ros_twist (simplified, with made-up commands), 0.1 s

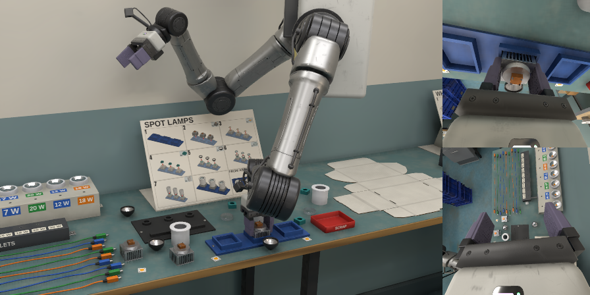R 555 7 493, 63 50 -60, 56 -82 -10, 94. L 171 103 37, 0 0 -100, -88 -48 0, 49. Base. Camera 168 1526 746, 8 -95 -31, -100 -8 1

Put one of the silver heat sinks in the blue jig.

right_twist: {linear: {x: 0.000, y: 0.000, z: 0.000}, angular: {x: 0.00, y: 0.00, z: 0.00}}
right_gripper: {position: 0.094}
left_twist: {linear: {x: 0.000, y: 0.000, z: 0.000}, angular: {x: 0.00, y: 0.00, z: 0.00}}
left_gripper: {position: 0.063}
cmd_vel: {linear: {x: 0.000, y: 0.000}, angular: {z: 0.00}}
